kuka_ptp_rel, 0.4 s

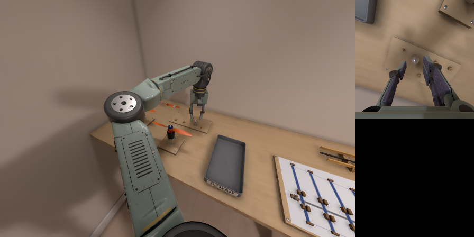R joints -54 112 88 82 -111 -95 -44, 777 98 72, 0 0 -100, -24 97 0, 40. Torso joints 569. Base. Head 18 37. Camera 238 27 462, 75 25 -61, 32 -95 0

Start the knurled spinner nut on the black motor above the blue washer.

PTP_REL {A1 -0.38, A2 -1.86, A3 2.18, A4 2.17, A5 1.53, A6 2.97, A7 -0.77}
